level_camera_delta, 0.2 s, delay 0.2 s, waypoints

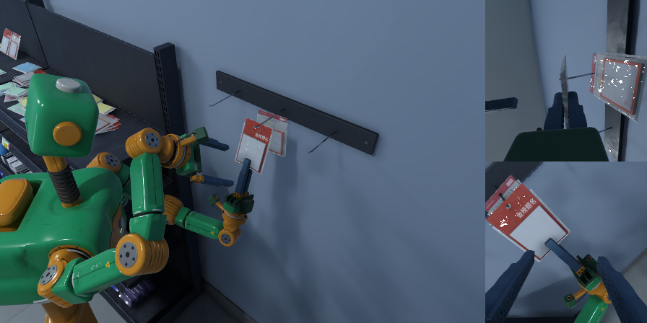R -40 550 669, 65 60 46, 13 51 -85, 80. L 17 607 747, 23 -93 29, 62 37 70, 5. Camera 1873, 0 63 78, 100 0 0

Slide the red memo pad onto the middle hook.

R500500499 L500499500500500500495
